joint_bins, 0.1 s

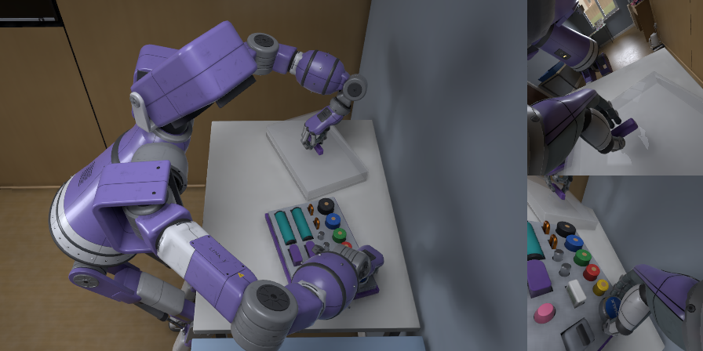R joints 125 51 -121 102 77 -25 14, 536 -152 50, 0 0 -100, 71 71 0, 44, tips 15 15 125, 23 73 125, 6 74 125, -10 43 56. L joints 106 49 -89 71 110 -105 -135, 462 306 69, 0 0 -100, 93 38 -1, 24, tips 15 -28 125, 24 -66 125, 6 -67 126, -10 -40 66. Torso joints 378. Base. Camera 290 -776 1141, 1 66 -75, 100 -1 0

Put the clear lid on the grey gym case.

128 128 128 128 128 128 128 121 128 128 128 128 129 128 128 129 128 128 128 128 128 128 128 128 128 128 128 41 128 126 128 128 131 128 128 132 128 128 128 128 128 128 128 128
